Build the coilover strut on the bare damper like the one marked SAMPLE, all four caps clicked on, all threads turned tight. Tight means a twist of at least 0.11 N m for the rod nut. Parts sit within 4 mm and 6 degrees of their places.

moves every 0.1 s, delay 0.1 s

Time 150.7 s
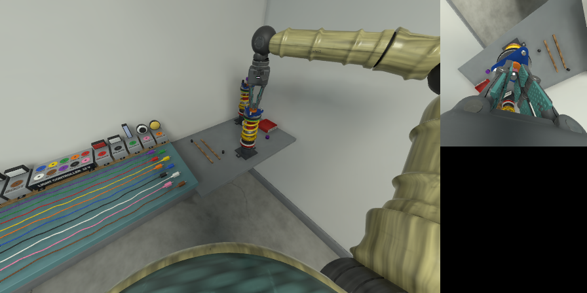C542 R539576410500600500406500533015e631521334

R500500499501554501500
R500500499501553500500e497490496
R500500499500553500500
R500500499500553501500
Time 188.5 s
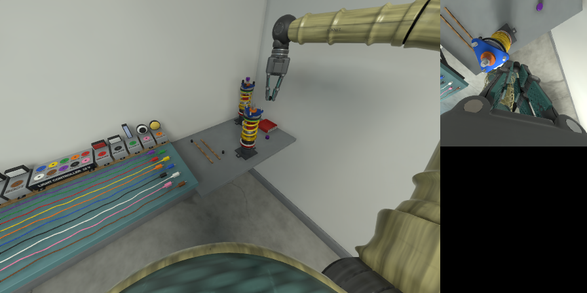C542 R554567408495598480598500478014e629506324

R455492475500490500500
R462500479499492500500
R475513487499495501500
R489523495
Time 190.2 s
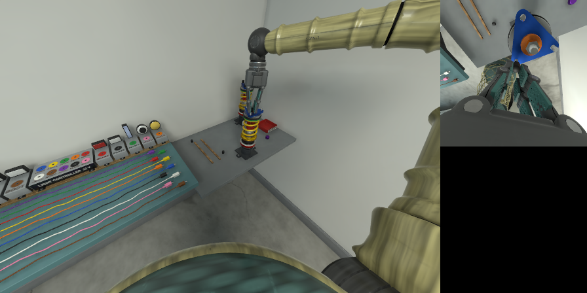C542 R534577397498598479600500493014e622503328

hold
hold
hold
R500504499
R500509499
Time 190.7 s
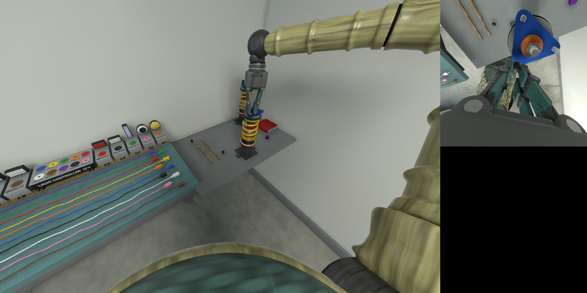C542 R534578397498598479600500493014e622504328

R500511500
R499510500e501506504
R499510500
R500510500
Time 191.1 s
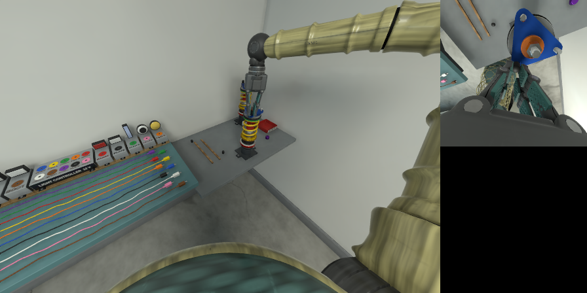C542 R534580398498598480600500492014e622505329

hold
hold
R500506500
R500502500
R500498500500500500500
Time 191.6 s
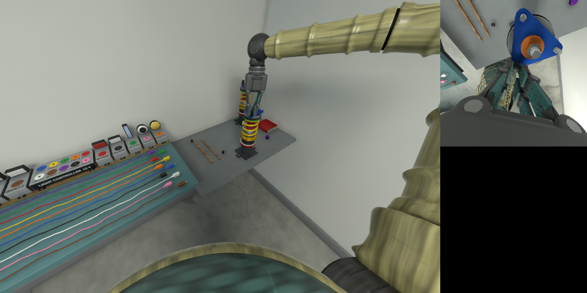C542 R534580398498598480600500492014e622505329

R500495499
R500494499
hold
hold
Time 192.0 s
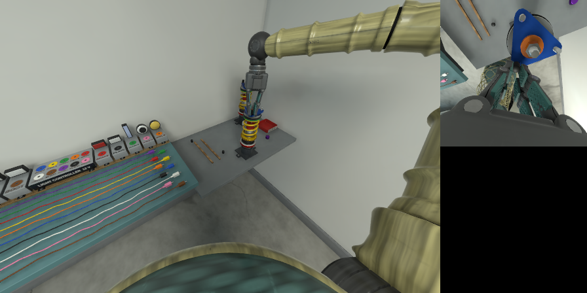C542 R535579397498598479600501492014e623505328

R499496499501500499513
hold
hold
hold
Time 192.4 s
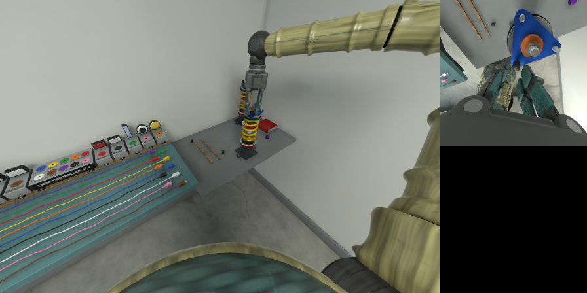C542 R535578397498598480600500492027e622504328

R500494500
R499480500
R494474501499497500500
R487479503498492500500
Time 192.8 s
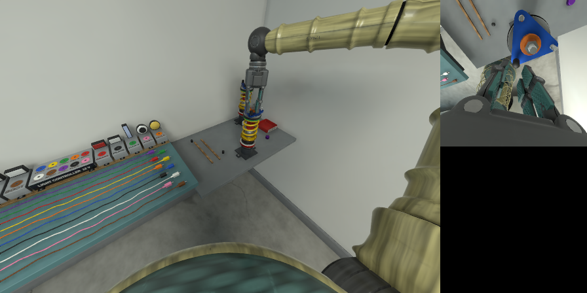C542 R535576397499598480600500492027e622503327

R485489505497491500500
R487497504497492500500
R487505503497490500500
R483512505497486499500
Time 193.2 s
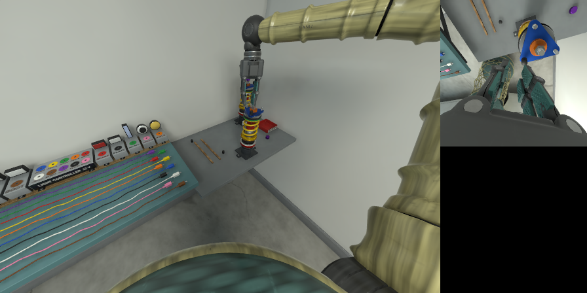C542 R529568399501597476600500504027e616501330

R479518507496482499500
R478524507494479498500
R482523505495482498500
R487516503497488499500
